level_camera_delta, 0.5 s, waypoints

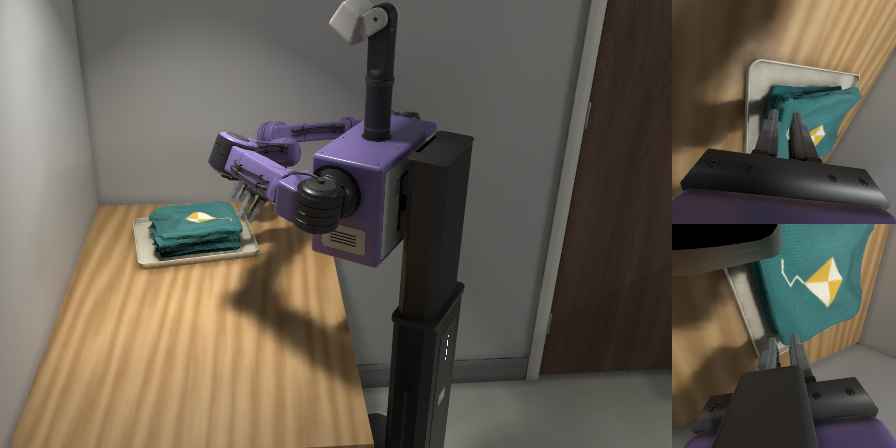R -261 968 2063, -49 86 -14, -82 -51 -24, 19. L -224 969 1932, -49 86 -14, -83 -51 -23, 19. Base. Camera 1069, 1 46 89, 100 -3 0

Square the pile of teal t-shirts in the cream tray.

R450410486514499449500 L460410442515499449500 B500500500
